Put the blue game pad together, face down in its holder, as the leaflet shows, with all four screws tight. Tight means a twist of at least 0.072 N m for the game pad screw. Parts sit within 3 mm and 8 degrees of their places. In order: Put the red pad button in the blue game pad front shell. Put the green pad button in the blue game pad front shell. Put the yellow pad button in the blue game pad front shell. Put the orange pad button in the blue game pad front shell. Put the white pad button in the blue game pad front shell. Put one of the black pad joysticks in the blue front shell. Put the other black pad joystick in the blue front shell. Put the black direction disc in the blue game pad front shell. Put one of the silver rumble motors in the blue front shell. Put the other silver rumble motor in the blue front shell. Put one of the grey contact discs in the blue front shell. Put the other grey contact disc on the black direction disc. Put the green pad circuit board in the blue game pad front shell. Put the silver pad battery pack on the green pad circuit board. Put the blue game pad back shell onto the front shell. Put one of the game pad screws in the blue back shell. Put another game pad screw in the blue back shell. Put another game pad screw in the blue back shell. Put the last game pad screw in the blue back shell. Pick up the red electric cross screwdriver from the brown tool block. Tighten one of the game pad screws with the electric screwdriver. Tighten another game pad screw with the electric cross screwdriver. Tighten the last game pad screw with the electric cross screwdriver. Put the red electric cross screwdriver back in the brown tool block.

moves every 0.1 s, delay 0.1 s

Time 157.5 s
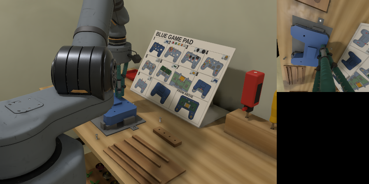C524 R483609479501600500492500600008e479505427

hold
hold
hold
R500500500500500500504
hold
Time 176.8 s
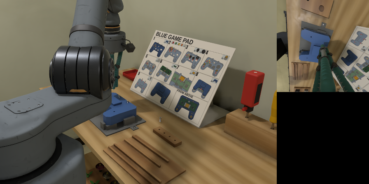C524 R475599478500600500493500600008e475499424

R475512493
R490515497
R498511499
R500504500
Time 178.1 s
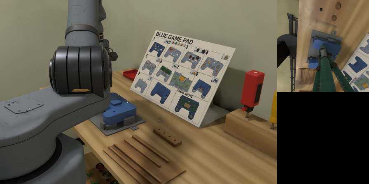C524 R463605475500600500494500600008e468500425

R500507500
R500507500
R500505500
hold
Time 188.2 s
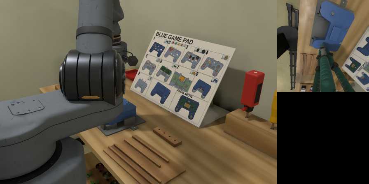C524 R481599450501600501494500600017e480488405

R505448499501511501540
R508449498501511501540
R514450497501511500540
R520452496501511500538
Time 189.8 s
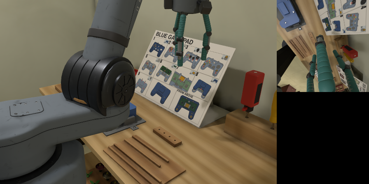C524 R544559437505600507557491582084e505483384

R552499491501511498500
R552500491501511498500
R552501491502511498500
R552501491502511498500
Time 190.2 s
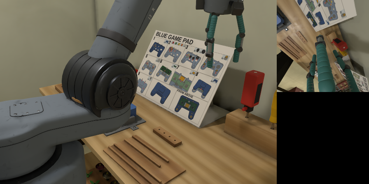C524 R564559434507599508568489573084e514488386

R549502491501510498500
R542503493501508498500
R531506496501506498500
R520507498501505499500
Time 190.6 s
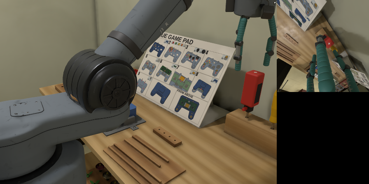C524 R583560430510599508577487563084e528499389

R509504500
R503501501
hold
R500500500500500499500
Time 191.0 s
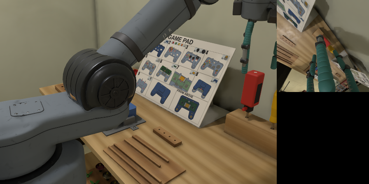C524 R587562429511599508579486560084e532504391

hold
hold
R500499500
hold
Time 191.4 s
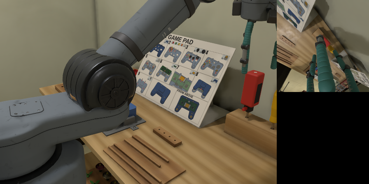C524 R587562429511599508579486560084e531503390

hold
hold
R500507500500500500482
R500516500
R501525500
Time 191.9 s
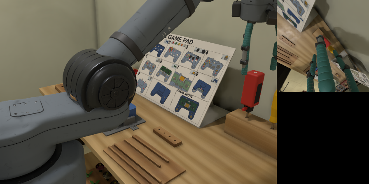C524 R587565429511599508579486560076e531502389

R501531500
R500533500
R500531500500500500500
R500524500
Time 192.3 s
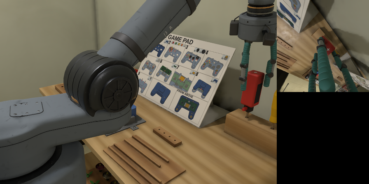C524 R587577429511599508579486560066e530502388

R501516500
R501509500
R500504500500501500460
R500501500500501500460
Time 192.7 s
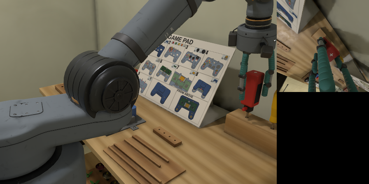C524 R587584429511599508579486560066e531503388

R500500500500499500460
R500500500500499500460
R500500500500500500460
R500500500500500500460
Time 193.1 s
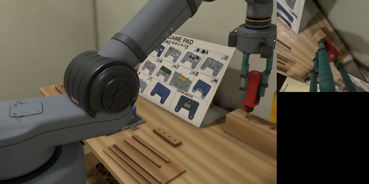C524 R587584429511599508579486560050e531503388

R500500500500500500460
R500500499500500500460
hold
hold
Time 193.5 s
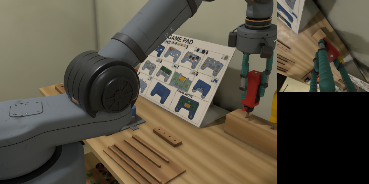C524 R587584429511599509579486560049e531503388

hold
hold
R500494500
R499487500
R499476500
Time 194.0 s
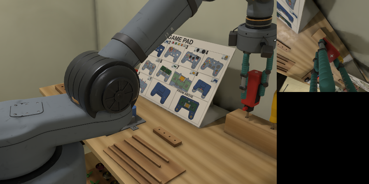C524 R587582429511599508579486560049e531502388

R499469500
R499463500
R496462501
R480470503
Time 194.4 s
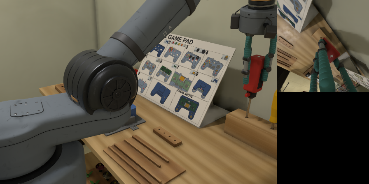C524 R587569429511599508579486560049e530502389

R462481506
R450490507
R447495507e465472487
R447499507
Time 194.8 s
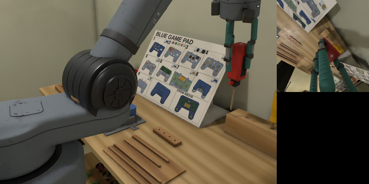C524 R570562432512599508579485560049e520491387

R448500507500500502500
R448499508
R447499508
R447499507
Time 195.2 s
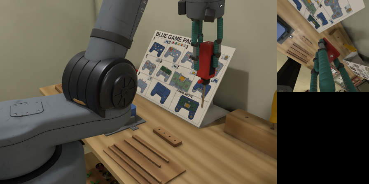C524 R548562436511599509579486560049e506483382

R448499507
R449499508
R448500508
R448499508
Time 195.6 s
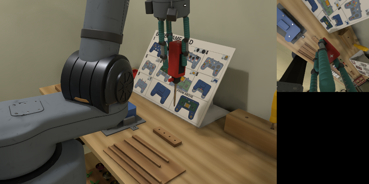C524 R526562439511599509579486560049e494478380

R448499507
R448499507
R448500508500500501500
R449499508
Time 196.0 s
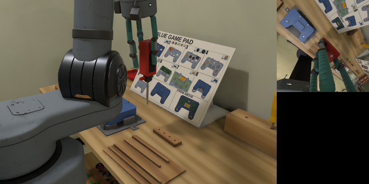C524 R503562443511599509579486560049e484476379

R449500507
R453504507
R460508506
R474511504
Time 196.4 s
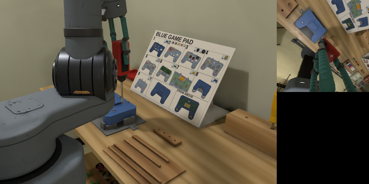C524 R481564446511599509579486560049e475475382

R487512501
R496508500
hold
hold
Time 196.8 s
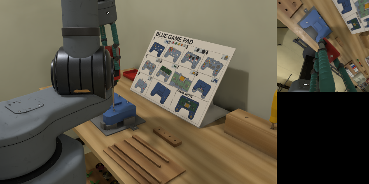C524 R477568447510599509579486560049e473476384

hold
hold
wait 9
R501501502499499501500
R501503503497499501500
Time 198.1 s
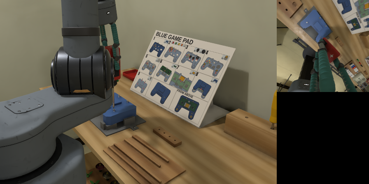C524 R477568447510599508579487560049e474476384

R501504503
R500503501
R500504500
R501506500
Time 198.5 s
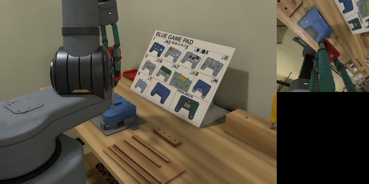C524 R478569448509599507579488561049e474476387

R501508500499500501500
R500511499
R499512499
R498513499
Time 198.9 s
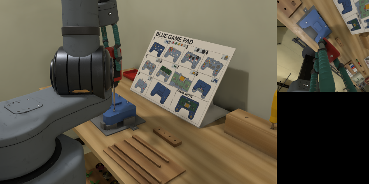C524 R478569448511599507578487561049e474476387

R499514501
hold
hold
R498513497497500503500
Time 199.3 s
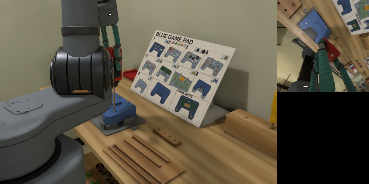C524 R478569448511599508578486561049e474476387

R497513499
hold
hold
R498513498
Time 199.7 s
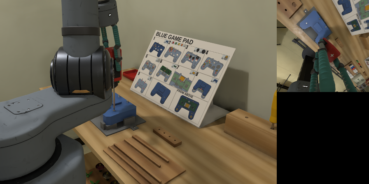C524 R478569448511599508578486561049e474476386

hold
hold
R500513498
hold
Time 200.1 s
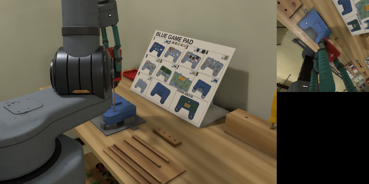C524 R478570448511599508578486561049e473476387

hold
R499513500
hold
hold
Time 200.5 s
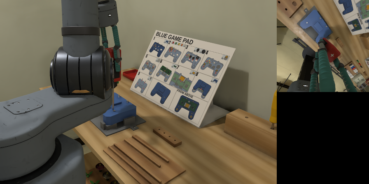C524 R478570448510599508578487561049e474476387

hold
hold
hold
R499514498
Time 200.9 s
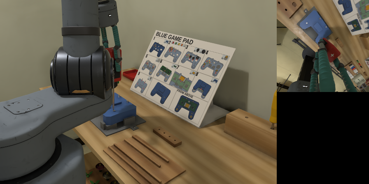C524 R478570448510599508578487561049e474476386

hold
hold
hold
hold
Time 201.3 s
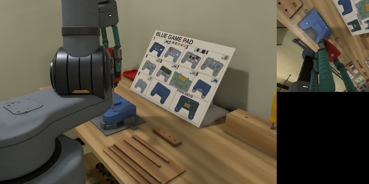C524 R478570448510599509578487561049e474476386

hold
hold
hold
hold
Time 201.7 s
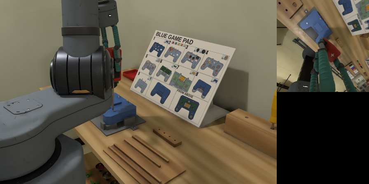C524 R478570448510599509578487561049e474476386

hold
hold
hold
R500513498
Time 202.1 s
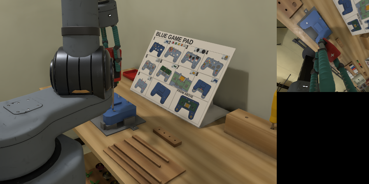C524 R478570448510599509578487561049e474476386

R499512497
hold
hold
R499512498
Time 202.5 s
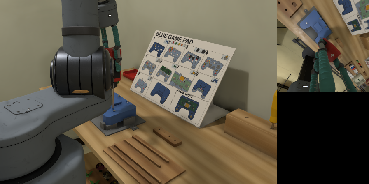C524 R478570448510599509578487561049e474476386

hold
hold
R499498497
R498487497497500501500
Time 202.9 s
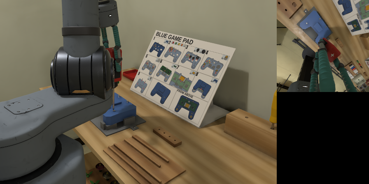C524 R478570448509599507578488561049e474476386

hold
R500498499
R500504500
hold
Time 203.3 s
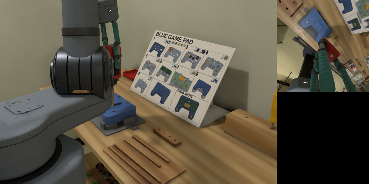C524 R478568447509599506578489561049e474476386

hold
hold
hold
hold
hold
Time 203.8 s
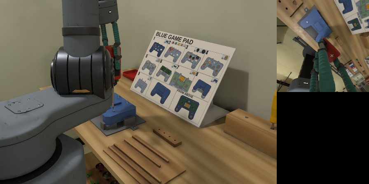C524 R478568448509599506578489561049e474476386

hold
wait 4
R499501499502501499500
R499503498
R499503498502501499500
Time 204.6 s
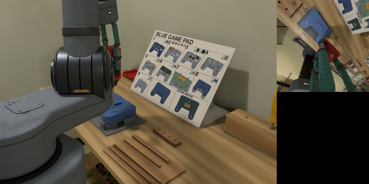C524 R477569447510599508579487560049e473476385

R500503499
R500503500500500500500
R500503500
R500504500
